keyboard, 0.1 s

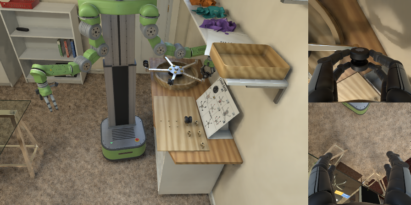R -636 1002 1098, 0 100 0, 69 0 -73, 126, tips 18 -74 147, 18 74 147, -18 74 147, -18 -74 147. L 543 1041 1635, 0 100 0, 83 0 -55, 41, tips 19 29 146, 18 -29 145, -18 -29 146, -18 29 146. Base. Camera 1978, 5 65 76, 100 -7 0

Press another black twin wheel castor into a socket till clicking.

L> f6 x15
